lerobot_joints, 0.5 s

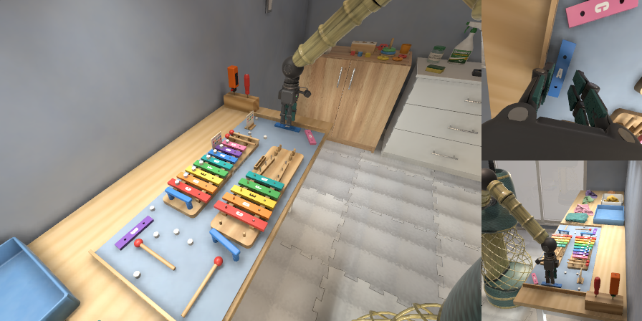R joints 129 35 2 85 -33 -45 -9, 780 -542 63, -1 1 -100, -12 99 1, 36. Torso joints 591. Base. Camera 371 293 581, 50 -58 -64, -78 -62 -5
{"j1.pos": 128.9, "j2.pos": 34.5, "j3.pos": 2.3, "j4.pos": 85.3, "j5.pos": -33.3, "j6.pos": -44.6, "j7.pos": -8.7, "grip.pos": 32, "t1.pos": 590.7, "forward.pos": 0.0, "left.pos": 0.0, "turn_left.pos": 0.0}

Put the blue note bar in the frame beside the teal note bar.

{"j1.pos": 128.8, "j2.pos": 34.4, "j3.pos": 2.1, "j4.pos": 85.2, "j5.pos": -33.4, "j6.pos": -44.2, "j7.pos": -8.6, "grip.pos": 32, "t1.pos": 590.7, "forward.pos": 0.0, "left.pos": 0.0, "turn_left.pos": 0.0}
